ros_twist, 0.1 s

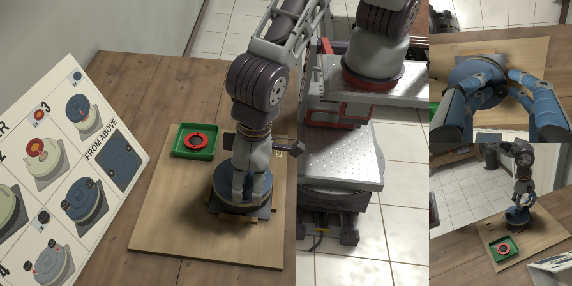R 834 -301 86, 0 0 -100, 100 -4 0, 26, tips 18 -21 147, 18 21 147, -18 22 147, -18 -21 147. Base. Camera 1399 -283 720, -73 -11 -67, -15 99 0

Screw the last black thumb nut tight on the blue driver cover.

twist: {linear: {x: 0.000, y: 0.000, z: 0.000}, angular: {x: 0.00, y: 0.00, z: 0.00}}
gripper: {position: 0.026}
thumb: {thumb_x: 0.000, thumb_y: 0.000, thumb_z: 0.000}
index: {index_x: 0.000, index_y: 0.000, index_z: 0.000}
middle: {middle_x: 0.000, middle_y: 0.000, middle_z: 0.000}
ring: {ring_x: 0.000, ring_y: 0.000, ring_z: 0.000}
cmd_vel: {linear: {x: 0.000, y: 0.000}, angular: {z: 0.00}}
